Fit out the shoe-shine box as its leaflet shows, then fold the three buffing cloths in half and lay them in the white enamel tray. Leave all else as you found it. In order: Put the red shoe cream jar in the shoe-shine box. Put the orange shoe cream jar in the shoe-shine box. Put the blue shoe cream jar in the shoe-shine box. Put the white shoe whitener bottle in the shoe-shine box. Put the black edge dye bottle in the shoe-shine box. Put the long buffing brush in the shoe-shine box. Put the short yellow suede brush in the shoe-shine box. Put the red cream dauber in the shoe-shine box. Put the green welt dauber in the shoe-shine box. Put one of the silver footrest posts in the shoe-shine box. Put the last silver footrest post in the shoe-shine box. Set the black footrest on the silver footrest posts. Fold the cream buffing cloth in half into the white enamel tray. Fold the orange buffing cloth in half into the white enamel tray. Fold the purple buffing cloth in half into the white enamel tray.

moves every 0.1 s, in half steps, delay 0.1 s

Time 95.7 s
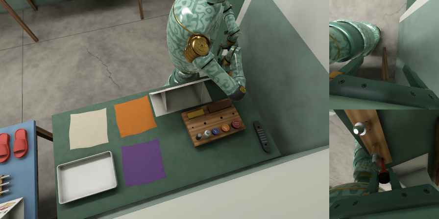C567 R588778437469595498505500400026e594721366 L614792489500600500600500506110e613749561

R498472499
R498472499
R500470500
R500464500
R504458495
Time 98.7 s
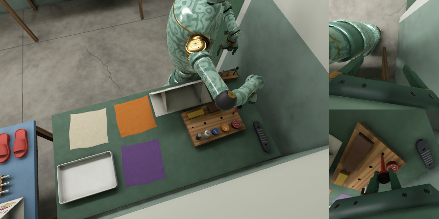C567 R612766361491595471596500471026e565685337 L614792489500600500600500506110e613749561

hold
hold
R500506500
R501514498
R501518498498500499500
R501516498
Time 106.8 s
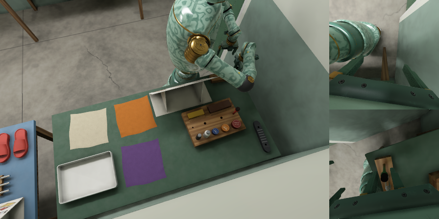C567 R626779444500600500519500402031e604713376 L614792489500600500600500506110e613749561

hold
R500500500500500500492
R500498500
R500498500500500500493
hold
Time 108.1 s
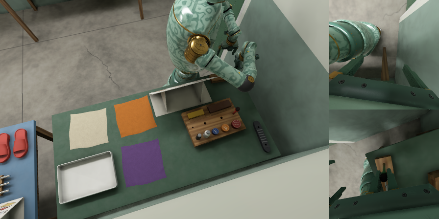C567 R626777444500600500519500402017e604712375 L614792489500600500600500506110e613749561

R500474500
R497472500
R500462500
R500456493500498500500
R503460467500494500500
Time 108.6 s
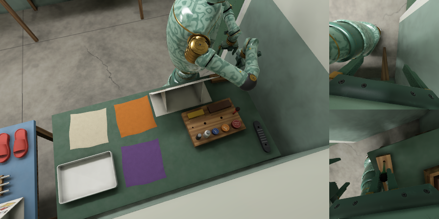C567 R626769444500600500519500402017e605707375 L614792489500600500600500506110e613749561

R508470438500488500500
R511482417500484500500
R511490407500482500500
R513492404500482500500
R512492403500482500500
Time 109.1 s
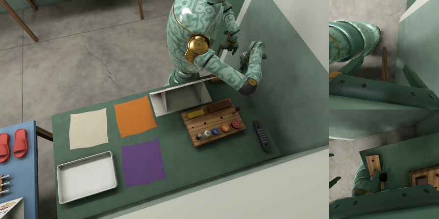C567 R628762428501600500530500404017e598700362 L614792489500600500600500506110e613749561

R512494403500480500500
R509494403499480502500
R497494412500480500500
R478494417498480499500
R452498428498478499500
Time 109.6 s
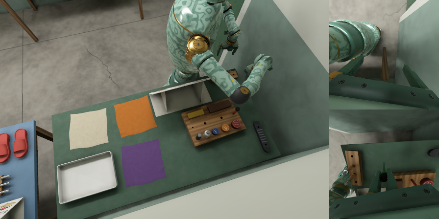C567 R631761403500600501546500411017e584695348 L614792489500600500600500506110e613749561

R433498436500476500500
R422498440499474502500
R421498442499474502500
R421498442500476503500
R421498442502476501500
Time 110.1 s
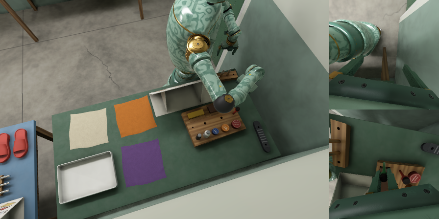C567 R615760385501600500564499424017e563692336 L614792489500600500600500506110e613749561

R421498439500474500500
R421498439499474502500
R422500440499474502500
R422502440499476502500
R424504439500476500500
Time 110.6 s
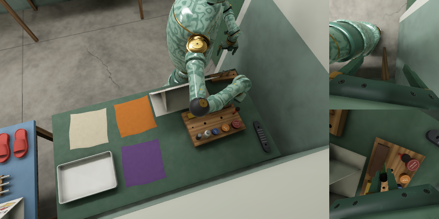C567 R595760369501600500580500440017e533692332 L614792489500600500600500506110e613749561

R424504439500476500500
R424504439499474502500
R424502439499474502500
R422504440499476502500
R420506446500480500500
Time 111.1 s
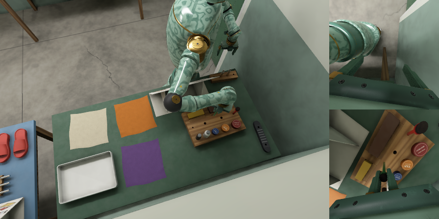C567 R575761353501600501592500460017e505692339 L614792489500600500600500506110e613749561

R415508457500482500500e416498557
R410510463499484502500
R410514469497486500500
R414516471500486500500
R434520477
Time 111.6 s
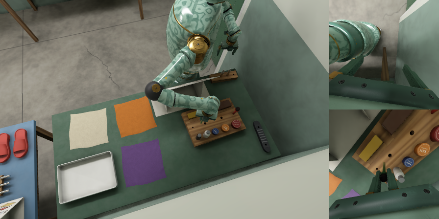C567 R553764342500600500597500476017e484690354 L614792489500600500600500506110e613749561

R458522485e480500523
R482516494499500502500
hold
hold
hold
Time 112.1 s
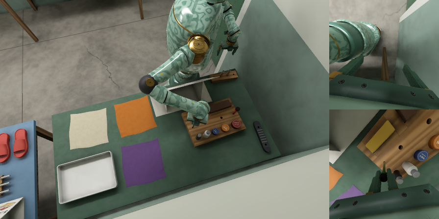C567 R543768338500600500598500479017e478689360 L614792489500600500600500506110e613749561

hold
R500504500
R498508499499500502500
R498510499
R500510500497500500500
R500508500
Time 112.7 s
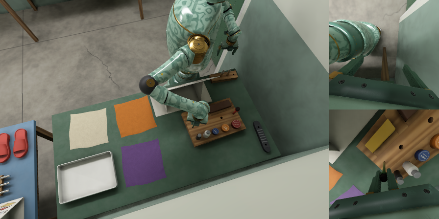C567 R543769338499600500598501479017e479689359 L614792489500600500600500506110e613749561

hold
hold
R500498500
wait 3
R500500500
hold
R500504500
R500508500
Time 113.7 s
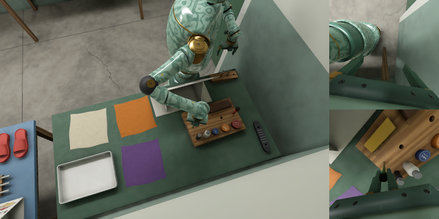C567 R543770338500600499598500479017e479689359 L614792489500600500600500506110e613749561

R500510500
R500510500
R500508500
R499508502
R499508502
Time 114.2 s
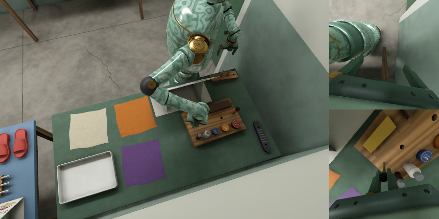C567 R543773338500600499598500479017e480690358 L614792489500600500600500506110e613749561

R500510500
R500510500
R500510500e501508498
R500508500e500510500
R500508500
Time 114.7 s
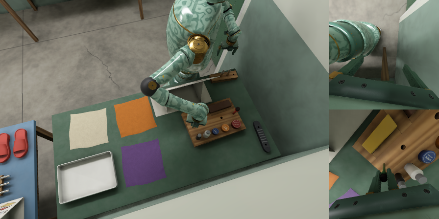C567 R543776338499600499598500479017e480691358 L614792489500600500600500506110e613749561

hold
R500500500
hold
hold
hold
